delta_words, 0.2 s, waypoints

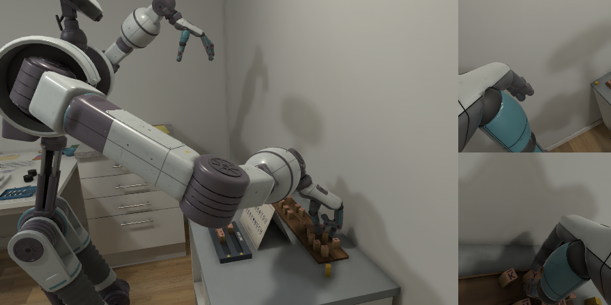R 294 574 964, 3 100 -2, 92 -3 -39, 6, tips 21 38 153, 24 74 156, 9 55 93. L -153 36 1559, 0 100 0, -97 0 -22, 119, tips 21 14 152, 30 -130 154, 6 -130 154. Base. Camera 619, -1 30 95, 100 3 0

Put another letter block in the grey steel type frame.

R up 1 close 6t501511497i502490496m500499496 L right 0 B500500500
